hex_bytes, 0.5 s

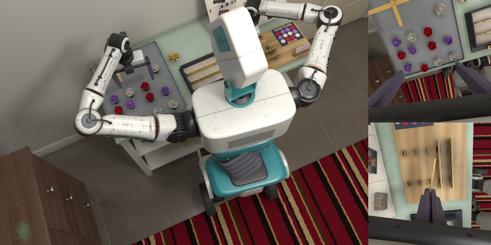R 169 1353 973, 2 100 0, 15 0 -99, 2. L -331 1191 710, 0 100 0, 97 0 24, 128. Base. Camera 1461, -10 92 39, 99 11 0

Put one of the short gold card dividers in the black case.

4588EF7EE7DE83EC7DFF1800800800800800800000800800800
